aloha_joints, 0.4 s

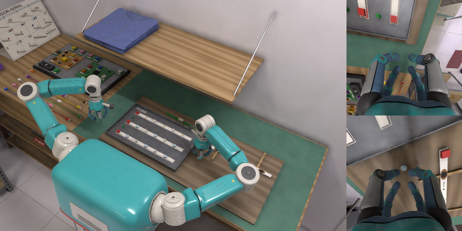R joints 83 56 -59 107 -86 99 -45, 454 -195 881, 0 0 -100, 41 -91 0, 29, tips 0 -21 123, 21 0 123, 0 21 123, -21 0 123. L joints 82 95 -53 130 -66 96 -69, 335 337 947, 0 0 -100, -59 -81 0, 29, tips 0 21 123, 21 0 123, 0 -21 123, -21 0 123. Torso joints 305. Base. Camera -449 -547 2116, 61 35 -71, 52 -85 3
[1.435, 1.664, -0.928, 2.271, -1.154, 1.671, -1.196, 0.23, 0.000, 0.021, 0.123, 0.021, 0.000, 0.123, 0.000, -0.021, 0.123, -0.021, 0.000, 0.123, 1.448, 0.973, -1.023, 1.868, -1.500, 1.731, -0.792, 0.23, 0.000, -0.021, 0.123, 0.021, 0.000, 0.123, 0.000, 0.021, 0.123, -0.021, 0.000, 0.123, 0.305, 0.000, 0.000, 0.000]

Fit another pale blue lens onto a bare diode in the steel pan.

[1.435, 1.663, -0.928, 2.271, -1.154, 1.671, -1.195, 0.23, 0.000, 0.021, 0.123, 0.022, 0.000, 0.124, 0.000, -0.022, 0.123, -0.021, 0.000, 0.123, 1.427, 0.947, -1.043, 1.865, -1.535, 1.709, -0.782, 0.23, 0.000, -0.021, 0.123, 0.020, 0.000, 0.123, 0.000, 0.021, 0.123, -0.021, 0.000, 0.123, 0.305, 0.000, 0.000, 0.000]
